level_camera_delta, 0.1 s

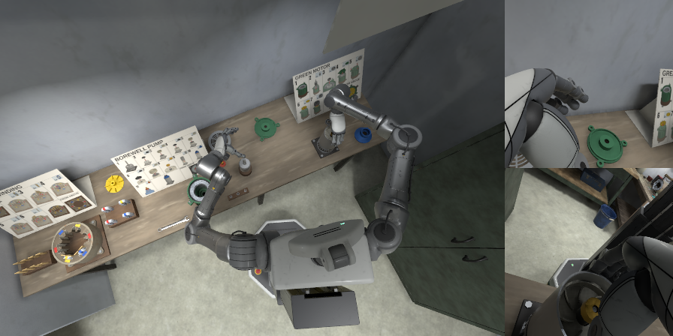R 409 1263 548, 1 100 0, 10 0 -99, 98, tips 9 -10 133, 25 102 135, 7 106 135, -11 101 131. L -70 1146 455, 73 64 24, 32 -1 -95, 104, tips 8 15 130, 25 -117 132, 7 -117 133, -12 -118 128. Base. Camera 1436, -1 96 28, 100 1 0

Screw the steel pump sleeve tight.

R499500496500554501482t500519503i499490501m500493500r500496501 L500500500t500500499i500500500r500501500 B500500500
